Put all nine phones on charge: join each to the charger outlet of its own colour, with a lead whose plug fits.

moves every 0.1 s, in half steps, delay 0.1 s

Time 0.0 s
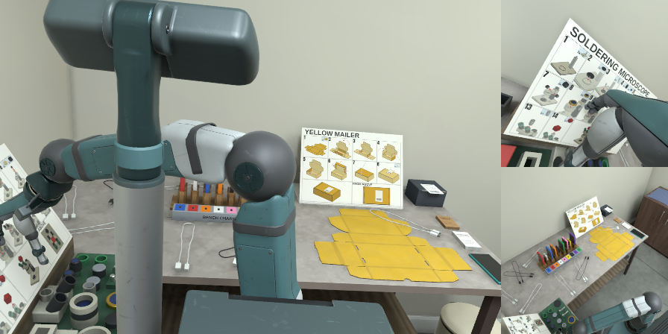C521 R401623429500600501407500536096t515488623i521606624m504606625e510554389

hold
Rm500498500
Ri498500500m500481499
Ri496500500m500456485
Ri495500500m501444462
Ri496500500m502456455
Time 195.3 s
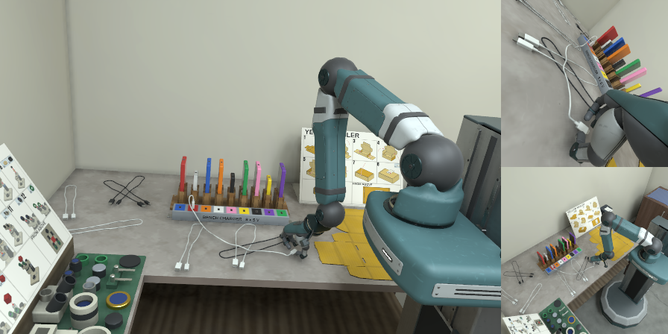C521 R553678532510598514438495578013t517527607i518567608m506543575e561540518

hold
hold
Rt500505500i500495500
hold
Ri500494500
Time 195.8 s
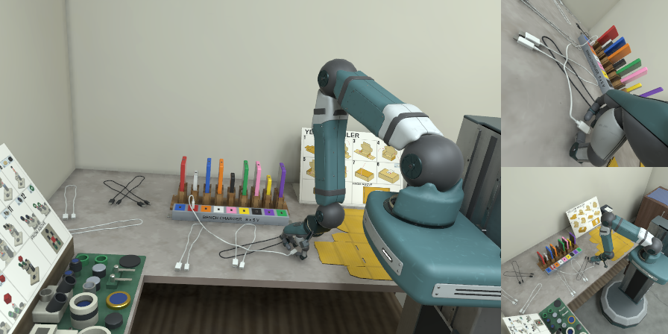C521 R553678532510598514438495579012t517527607i518567608m506543575e561540519

Ri500494500
Rt500501500i501494500
Rt500501500i501494500
Rt500503500i501494500
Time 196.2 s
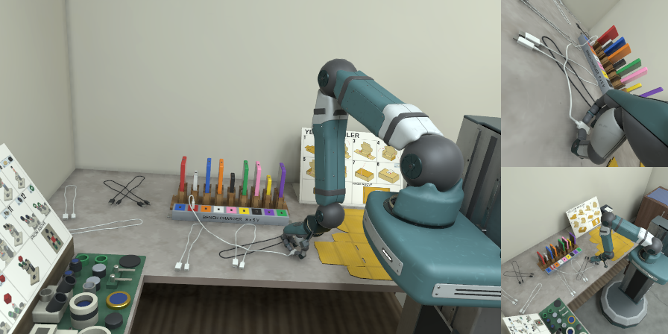C521 R553678532510598514438495579004t517532607i518559608m506543575e561540519

Rt500500499i500498498m500500499
Rt500502498i500497497m500500497
hold
Rt501504498i501496498m500500497
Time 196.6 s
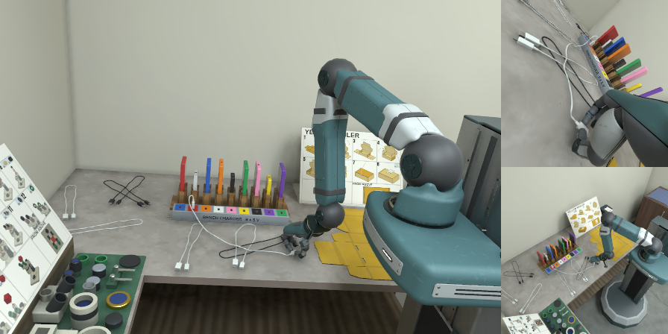C521 R553678532510598514438495579003t517532606i518557608m506543574e561540519

R500504500t501504499i501495498m500500497
R500508500t501504498i501494497m500500497
R500508500t500504499i501493497m500500497
hold
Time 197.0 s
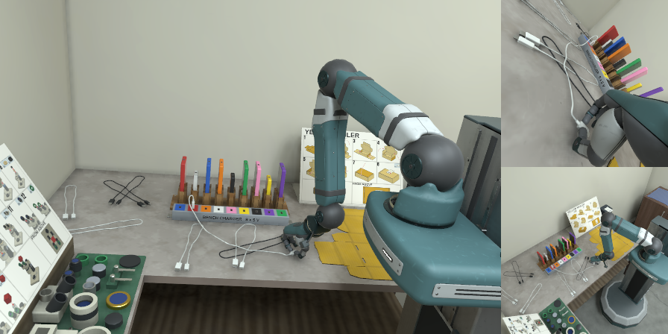C521 R553679532510598514438495579001t518534605i518558608m506543570e561541519

Rm500500497
hold
hold
Rt501504498m500500497
hold
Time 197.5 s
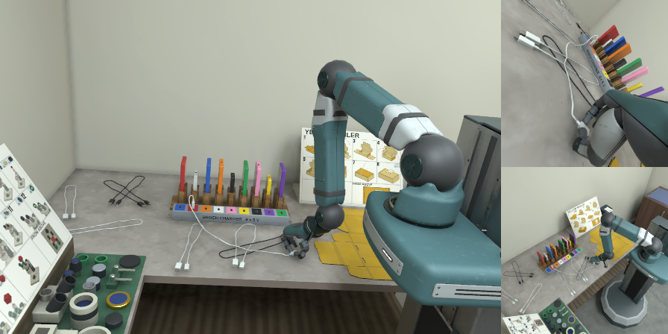C521 R553679532510598514438495579001t517534606i518557608m506543566e561541519

R500502500502498499500t501506497i502491495m500501498
R500500500505490494500t501509496i502489494m500501500
R499500498509482489500t501510495i502488493m500501501
R499500498514476485500t501511495i502487493
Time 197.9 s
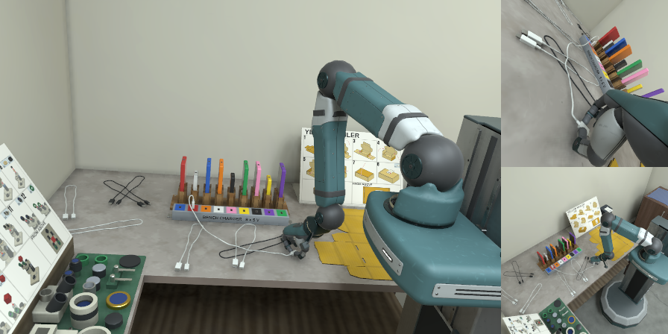C521 R553679532512598516436495576002t518534606i518557608m506544564e560541519

R499500498516476485500t501512494i503487492m500500501
R501502498516476485500
R499502498516476485500t501513493i498487491
R499500498519476486500
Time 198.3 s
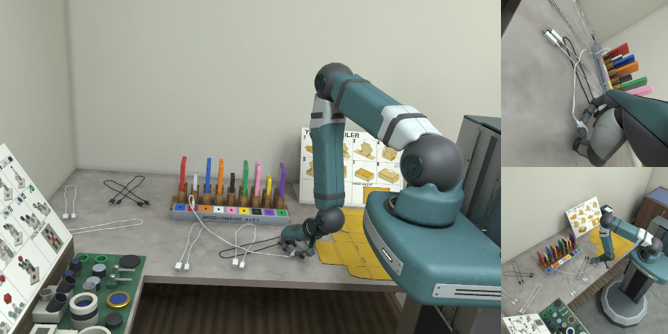C521 R553679532518594530422495563002t518534606i519557609m506544565e559543519

R499502498521478487500t502514492i503485490
R499502498521478487500
R499502498521480487500
R500502500524480489500t502515492i502483489m500500499
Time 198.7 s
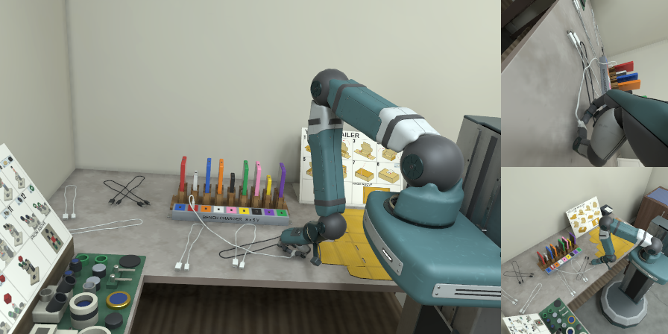C521 R553678532521586547412495548002t518534606i520557609m506544565e557547519

R500502500526480488500
R501502498526482488500t502516491i503483488m500501498
R499502498526484490500
R500502500529484492500
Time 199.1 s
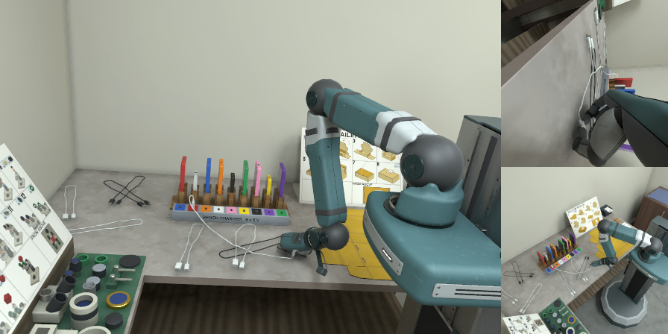C521 R553678532520574564406496534002t518534606i519557609m506545564e555555519

R500502500527486492500
R500502500517492495500
hold
hold
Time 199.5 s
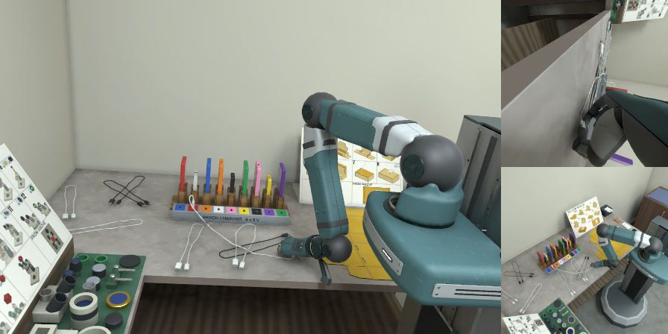C521 R553677533517561578403497524002t518534607i518557609m506545563e554563519

hold
hold
hold
hold
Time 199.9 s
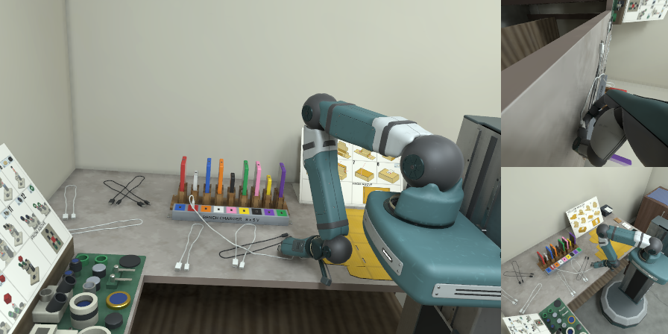C521 R553677533517560578403497524002t518534607i518557609m506545563e554563519

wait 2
R500500500t503520488i505480485
R500494500498500501500t503521487i505479484
R500486500496502501500
R501464502488506503500
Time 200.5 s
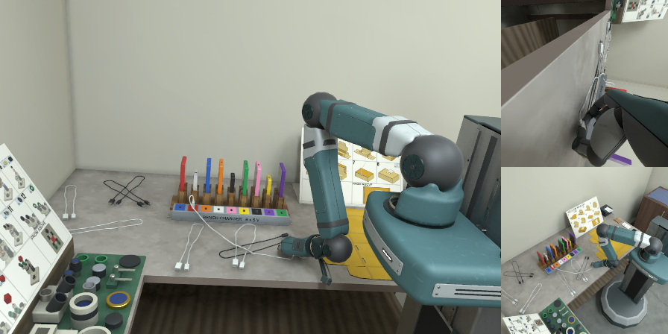C521 R553676533517561577403497524002t519534607i518557609m506545563e554562519

R501442502481510508500
R499424502479514513500
R494416508478518517500
R478424525478518519500
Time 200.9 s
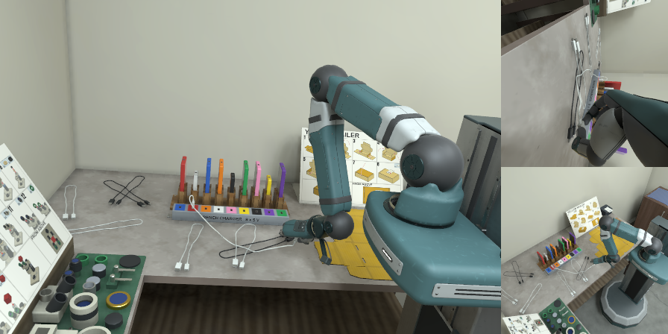C521 R553663533519572567406494533002t519533607i518557609m506545563e556544517

R460436541478516519500
R441452553478514519500
R428464561478512517500
R422468561480512516500
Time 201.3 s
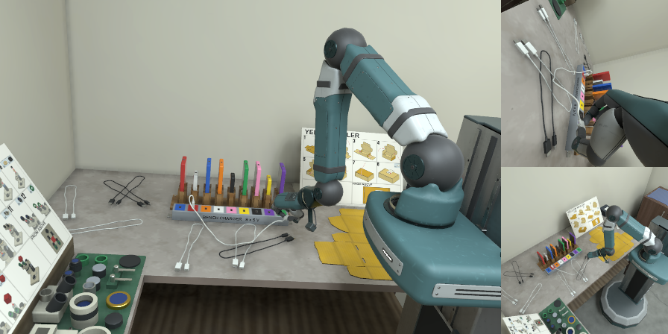C521 R542651542515584552412487546002t519533607i518557608m506545563e560522508

R417468558482512516500
R414470555481510514500
R415470552481512514500
R412470549481512514500
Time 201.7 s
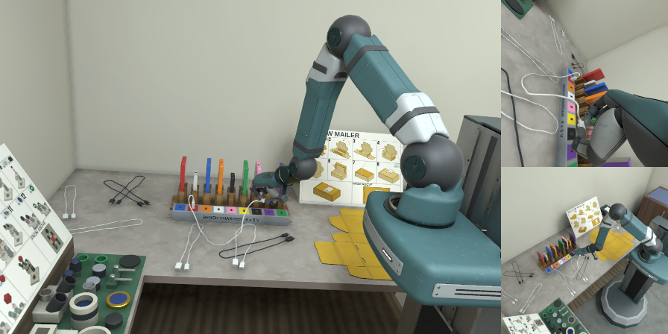C521 R524645554508592538418485555002t519533607i518557608m506545563e559515502

R411470545481512514500
R410470541481512514500
R409472539481512512500
R407472538483512511500
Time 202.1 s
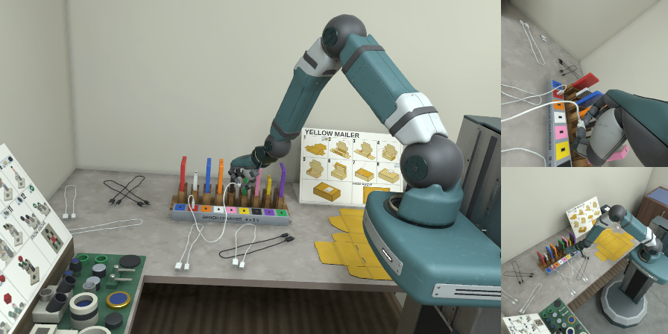C521 R505638564502597523426486565002t519533607i518557608m506545563e556515500

R406472536483512511500
R405472532483512511500
R404472528483512511500
R405474526483514511500
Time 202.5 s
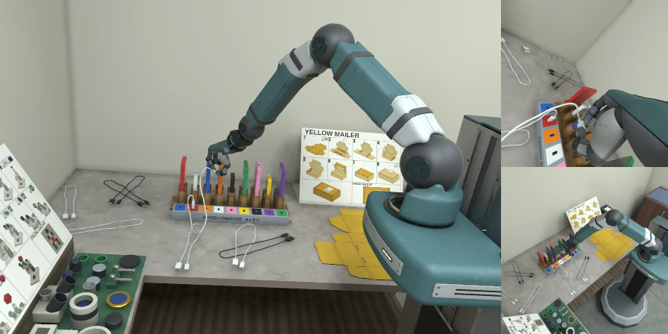C521 R484632572495599509433490574002t519533607i518557608m506545563e550520500

R412476526483516511500
R436482525486520515500
R465488523489524518500t501522486
R488494522490526522500
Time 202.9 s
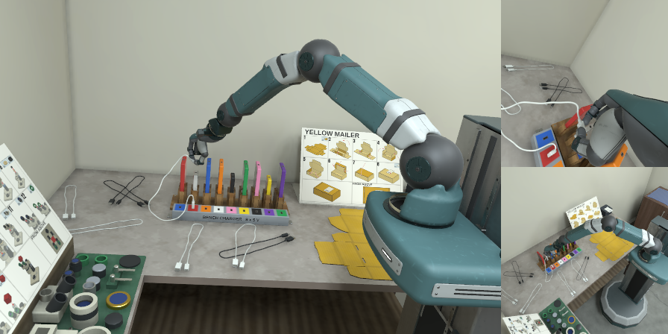C521 R468628577486599498445494583002t519533607i518556608m506545563e544529502

R500498523492528521500
R504500522492526521500
R506500521492526523500
R507502523492526523500
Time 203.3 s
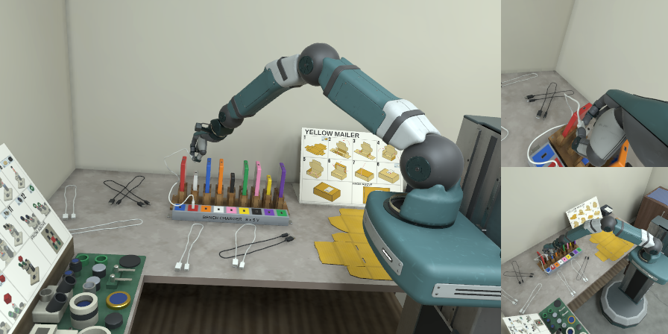C521 R467627582469595495464493593002t519533607i518557608m506545563e545531504

R507502523490526522500
R507502523490526522500
R506502521490526524500
R506502521490524524500
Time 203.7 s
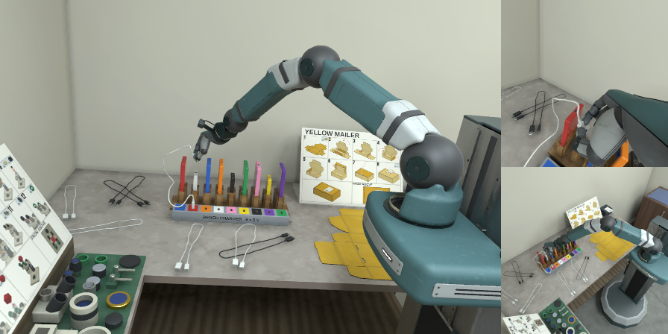C521 R467628587452588496484496599002t519533607i518557608m506545563e546533506

R507500523490524524500
R509500522490524524500
R508502521492522521500
R503502512496514514500
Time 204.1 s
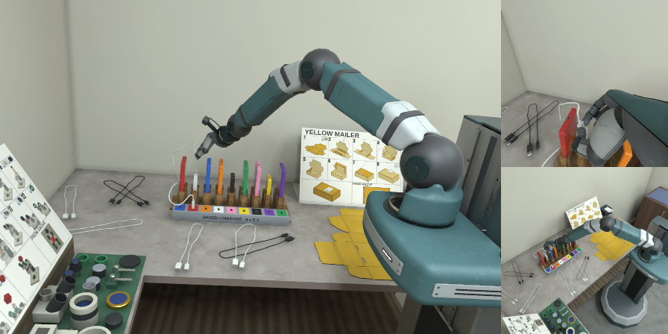C521 R468627591437578500503502600002t519533607i518557608m506545563e547535507

R501500504
hold
hold
hold
hold
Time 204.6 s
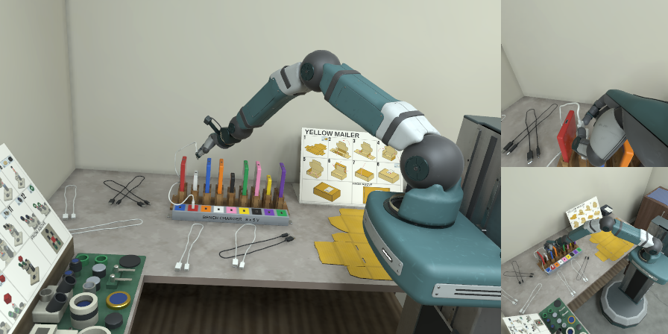C521 R468627593434575502507503600002t519533607i518557608m506545563e547535508

hold
hold
R473504514499500502500
R449506525500502506500
R447508526500502508500
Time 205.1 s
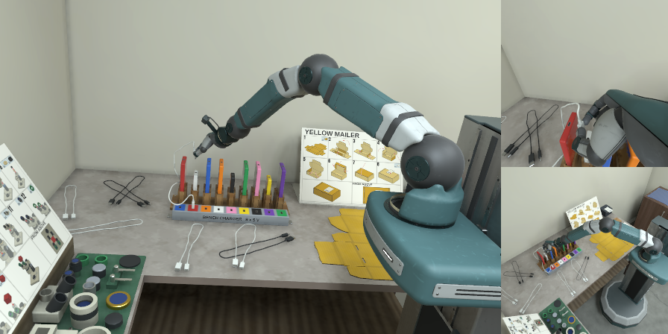C521 R464628595433574501507504600002t519533607i518557608m506545563e546538508

R460504520
R473502514501500504500t500522485
R480502510501500504500
R487508506
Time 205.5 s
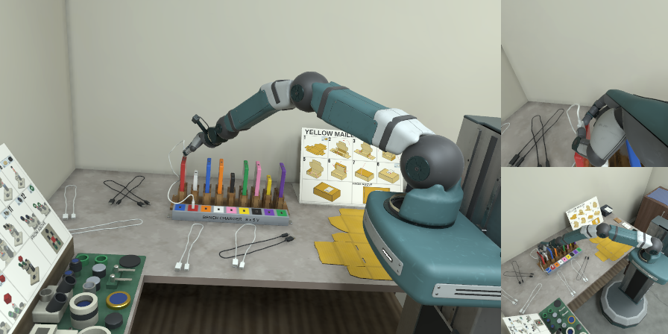C521 R456629599430572502507504600002t518533607i518557609m506545563e543549510

R496510501
R500506500
hold
hold
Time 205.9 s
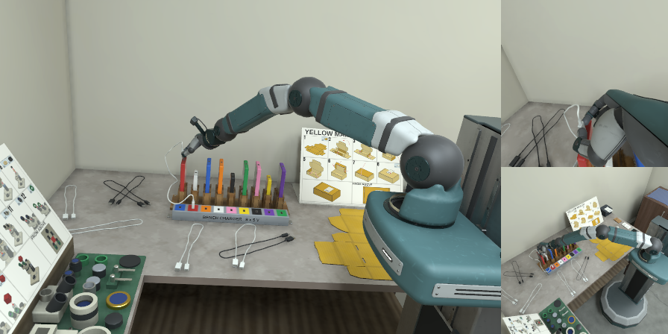C521 R455630599430571502507504600002t517534607i518557609m506545563e542552510

hold
hold
hold
hold
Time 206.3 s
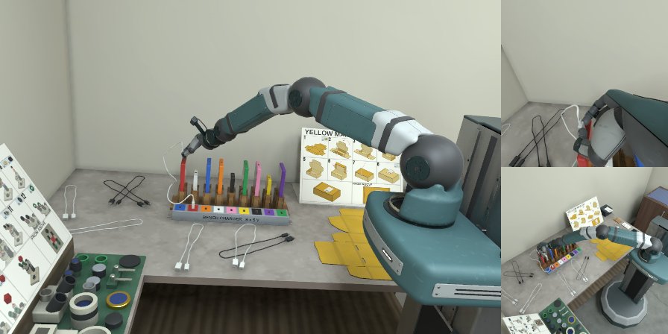C521 R455630599430571502507504600002t516534607i518557609m506545563e542552510

hold
R500504500
R500510500
hold
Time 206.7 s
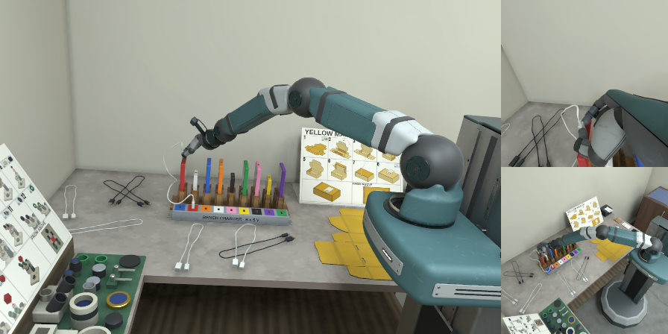C521 R455631599430571502507504600002t516534607i518557609m506545563e542552510

hold
hold
hold
R502504499
R504504499
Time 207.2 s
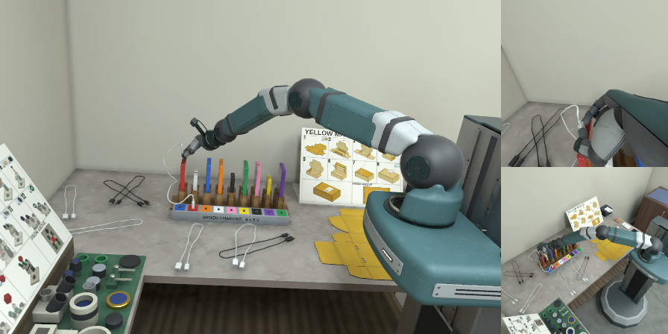C521 R455631599430571502507504600002t516534607i518557609m506545563e542553510

R506504500
R506504500
hold
hold
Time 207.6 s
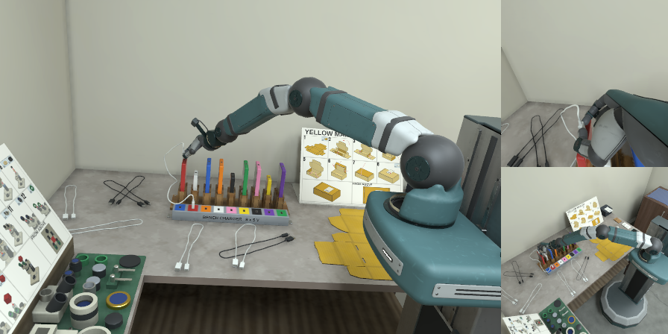C521 R456631599430571502507504600002t516534607i518557609m506545563e543552510

hold
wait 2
R502504499t504521486
R504504501500502500500
R504504501
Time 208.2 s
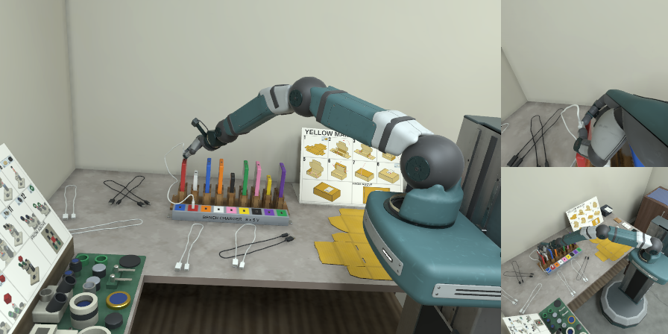C521 R456631599430571502507504600002t516534607i518557609m506545563e543552510

hold
R502502499500500500500
hold
hold
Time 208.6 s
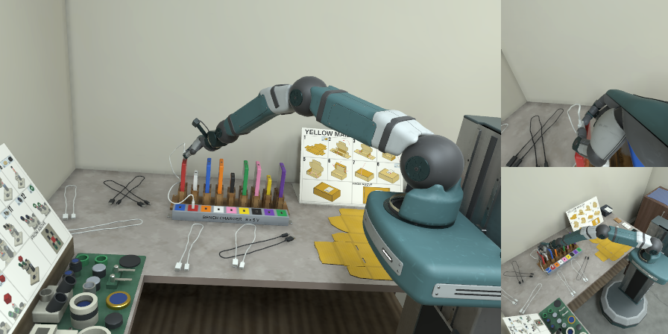C521 R457631599429571503508504600002t518534607i518557609m506545563e543551510

R500502500
hold
hold
hold
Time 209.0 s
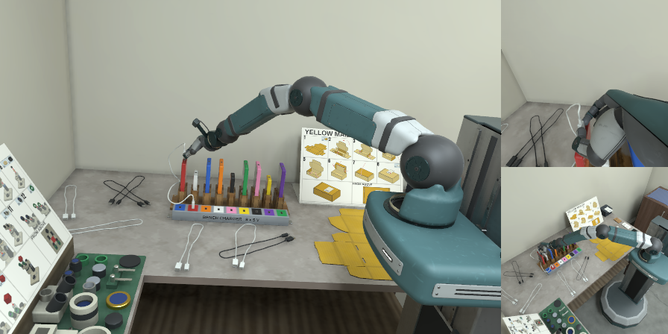C521 R457632599429571503508504600002t519534607i518557609m506545563e543552510

hold
hold
hold
hold
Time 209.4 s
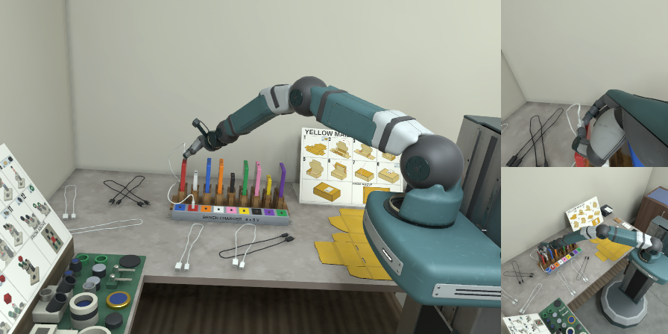C521 R457632599429571503508504600002t519534607i518557609m506545563e543552510

hold
hold
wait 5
R500500500504494493500
R500500500508488483500
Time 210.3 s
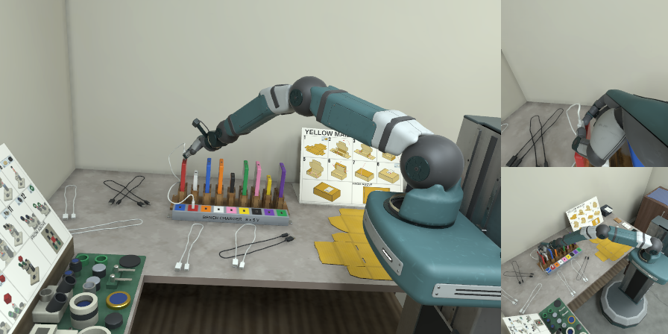C521 R457632599430571503507503600002t519534607i518557609m506545563e543552510

R498502501509486483500
R499502502510486485500
R500502500
R501504498501498498500
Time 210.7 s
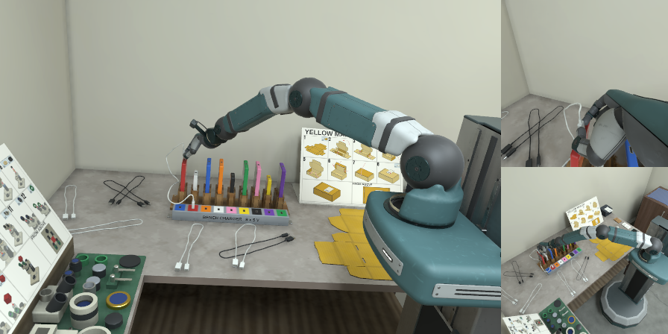C521 R457632599439579501497497600002t519534607i518557609m506545563e543552510

hold
hold
hold
hold
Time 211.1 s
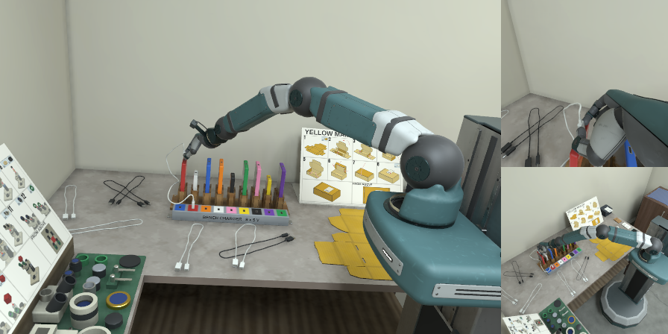C521 R457632599439579501497496600002t519534607i518557609m506545563e543552510

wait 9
Rt500522485i505479485
hold
hold
hold
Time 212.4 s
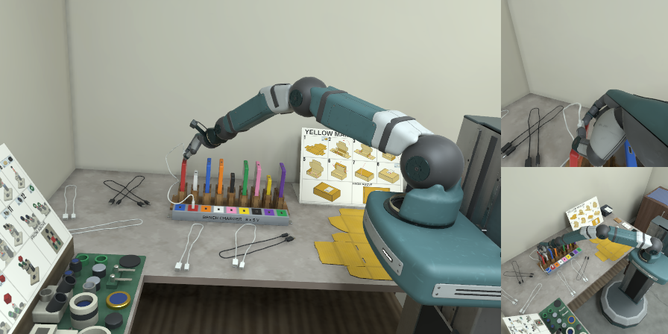C521 R457632599439579501497496600002t519534607i518557609m506545563e543552510

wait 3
R500500500
R499498502
hold
R500498500
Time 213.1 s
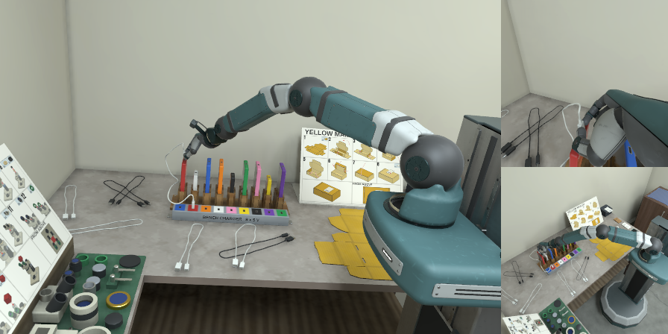C521 R457632599439579501497497600002t518534607i518557609m506545563e543552510

hold
hold
hold
hold
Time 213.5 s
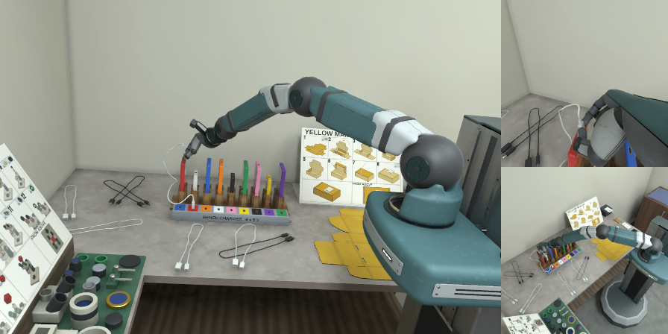C521 R457631599439579501497497600002t517534607i518557609m506545563e543552510

hold
hold
hold
R498494501494504502500
